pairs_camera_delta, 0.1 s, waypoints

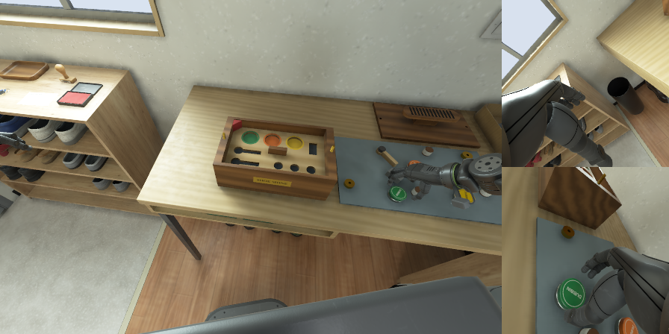R 446 65 656, 0 58 81, -66 -61 44, 58, tips 13 4 104, 20 74 105, 5 74 105, -9 34 55, -18 33 50. L -540 -7 502, 0 58 81, -11 81 -58, 81, tips 13 10 103, 18 -89 104, 3 -90 105, -11 -90 102, -24 -88 86. Base. Head -9 54. Camera 1495, 0 -58 -81

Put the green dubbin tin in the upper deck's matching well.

R: position x=+0 y=+3 z=+5 rotation rx=+0.0 ry=+0.1 rz=+0.2 grip=+1 thumb thumb_x=+0 thumb_y=+0 thumb_z=+0 index index_x=+0 index_y=+0 index_z=+0 middle middle_x=+0 middle_y=+0 middle_z=+0 ring ring_x=+0 ring_y=+0 ring_z=+0 little little_x=+0 little_y=+0 little_z=-1 | L: position x=+0 y=+0 z=+0 rotation rx=-0.2 ry=-0.5 rz=-0.5 | base forward=+0 left=+0 turn_left=+0.0 | head pan=+0.1 tilt=-0.1
